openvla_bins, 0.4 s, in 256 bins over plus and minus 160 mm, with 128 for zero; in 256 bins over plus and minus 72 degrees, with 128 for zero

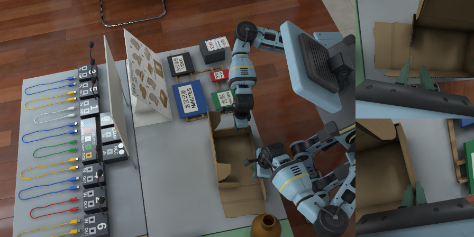R 273 46 1829, -2 55 83, -10 -83 55, 9. L 316 223 1641, -18 47 86, 6 -87 49, 26. Base. Camera 2407, -10 -55 -83

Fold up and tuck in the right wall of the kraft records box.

121 87 156 127 125 124 0 180 88 147 145 147 121 21 128 128 128
